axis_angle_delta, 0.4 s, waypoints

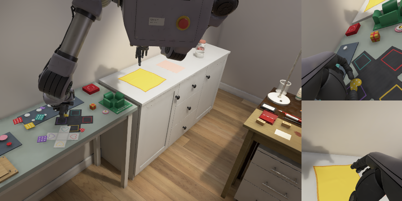R 623 -14 195, 0 0 -100, 100 0 0, 96, tips 15 -12 123, 26 105 124, 5 106 125, -16 106 122, -40 102 103. L 226 423 40, 0 1 -100, -100 4 0, 13, tips 15 -26 109, 22 -63 110, 5 -44 64, -12 -42 58, -28 -39 53. Base. Camera -855 189 872, 82 -17 -55, -14 -98 10

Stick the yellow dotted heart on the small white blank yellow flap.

right position: 0.0 0.0 0.0; rotation: -0.46 -0.86 -0.20 0.1
left position: -12.3 0.3 -0.6; rotation: -0.04 0.03 -1.00 17.4; gripper: 0.0; thumb: 0.0 -0.4 -0.1; index: -0.1 0.5 -0.2; middle: 0.0 0.0 0.1; ring: 0.0 0.0 0.0; little: 0.0 0.0 0.0
base: 0.0 0.0 0.0
